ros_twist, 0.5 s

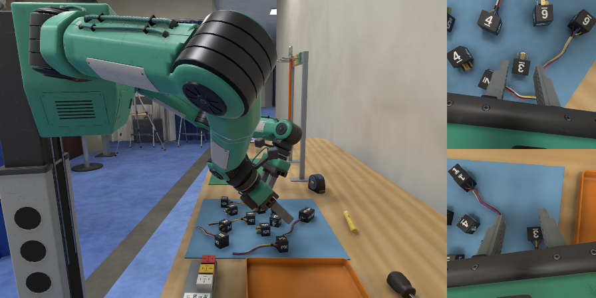R 539 -215 89, 69 5 -72, 9 -100 1, 46. L 544 -1 71, -43 -8 -90, -19 98 0, 35. Base. Camera 293 -905 415, 14 97 -21, 99 -15 -2

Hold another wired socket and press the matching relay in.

right_twist: {linear: {x: -0.032, y: -0.034, z: -0.038}, angular: {x: 0.00, y: -0.02, z: -0.13}}
right_gripper: {position: 0.046}
left_twist: {linear: {x: 0.001, y: 0.000, z: -0.002}, angular: {x: 0.00, y: 0.00, z: 0.00}}
left_gripper: {position: 0.035}
cmd_vel: {linear: {x: 0.000, y: 0.000}, angular: {z: 0.000}}
